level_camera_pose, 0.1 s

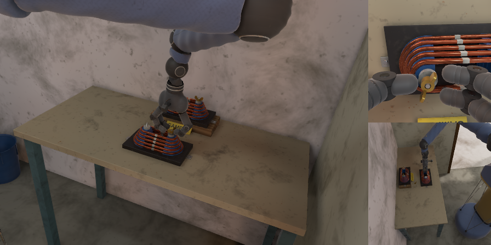R 0 608 948, -2 100 3, -89 -3 45, 26, tips 0 -25 158, 15 23 160, -15 23 160. Base. Camera 702, 4 51 86, 100 -9 0
R500652487498600503411497545026t500500500i500500500m500500500 B500500500

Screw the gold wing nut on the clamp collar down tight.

R500651487500600501418499557026
